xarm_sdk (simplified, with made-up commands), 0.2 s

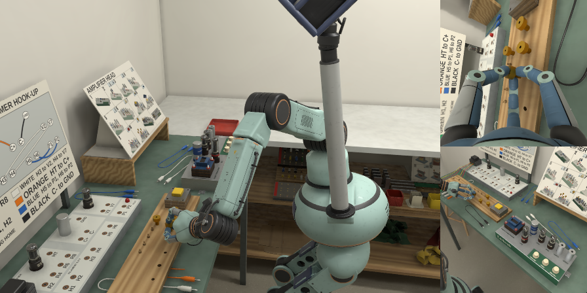R 366 432 922, 75 -48 -46, -39 25 -89, 12, tips 0 -17 146, 11 6 146, -11 6 145. Base. Camera -87 1375 1668, 27 -86 -42, -96 -29 -1
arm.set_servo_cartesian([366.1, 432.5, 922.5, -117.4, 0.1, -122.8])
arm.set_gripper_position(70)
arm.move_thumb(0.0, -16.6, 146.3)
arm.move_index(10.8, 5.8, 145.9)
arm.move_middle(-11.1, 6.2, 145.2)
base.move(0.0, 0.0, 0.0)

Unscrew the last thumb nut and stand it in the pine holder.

arm.set_servo_cartesian([365.6, 430.7, 922.2, -112.5, 0.1, -122.7])
arm.set_gripper_position(0)
arm.move_thumb(0.0, -5.6, 141.3)
arm.move_index(6.6, -2.2, 142.5)
arm.move_middle(-9.1, -0.8, 143.2)
base.move(-0.1, -0.2, 0.0)
